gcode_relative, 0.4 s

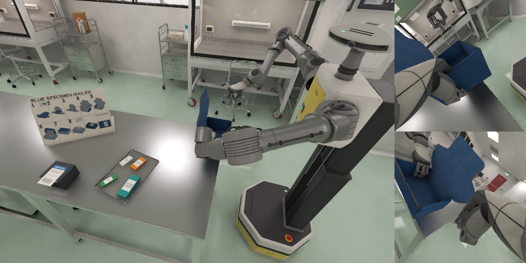R 508 -230 202, 22 13 -97, 83 50 26, 0, tips 23 48 87, 19 51 134, 7 47 81, -11 44 72. L 551 123 108, -1 -7 -100, 0 100 -7, 3, tips 17 -43 133, 24 -62 135, 6 -62 135, -11 -62 130. Base. Camera 427 873 894, 20 -72 -66, -96 -29 3

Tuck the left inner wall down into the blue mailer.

T1 G91 G1 X0.2 Y-1.2 Z-0.4
T2 G91 G1 X0.2 Y-1.2 Z0.0 A0.0 B0.0 C0.0 S0.0
T2 M100 (thumb) -0.5 1.0 0.0
M100 (base) -2.2 13.1 -0.7
